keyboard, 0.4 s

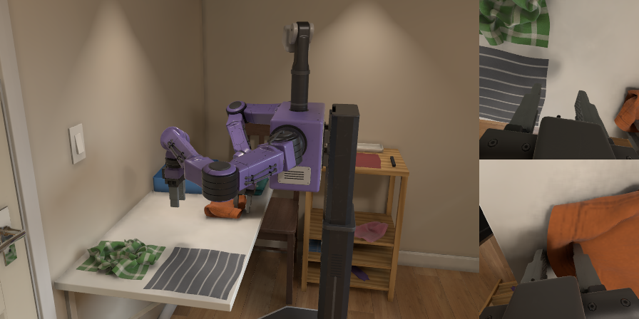R 8 722 1608, -6 100 1, -98 -6 21, 40. L -209 583 1364, 0 100 0, 21 0 98, 51. Base. Camera 1526, 0 31 95, 100 0 0

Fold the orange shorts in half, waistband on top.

R> a2 r19 w1 x1
